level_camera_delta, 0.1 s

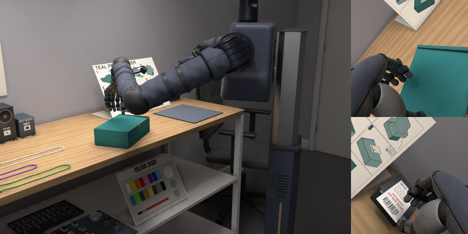R 39 396 2235, -16 99 6, -92 -17 34, 28, tips 15 25 124, 21 68 125, 4 69 125, -12 68 122, -28 71 109. L -239 426 1583, 4 100 -4, 46 -5 -88, 63, tips 15 -8 124, 21 -86 126, 4 -86 126, -13 -86 122, -27 -88 109. Base. Camera 1418, 0 28 96, 100 1 0

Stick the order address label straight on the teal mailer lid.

R499500500500500500501t500501500m500499500r500500500l500500500 L483493500502529501501t500500500i500500500m500500500r500500500l500501500
